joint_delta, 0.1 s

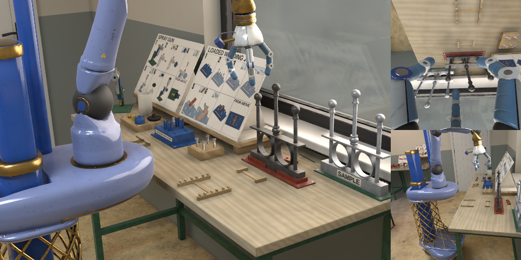R joints 54 14 42 92 -9 71 -70, 487 -141 344, 10 0 -99, 52 85 5, 91, tips 0 -54 147, 46 27 146, -46 27 146. Torso joints 526. Base. Camera -398 -1481 710, 44 84 -31, 88 -47 -5

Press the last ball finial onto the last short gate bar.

done
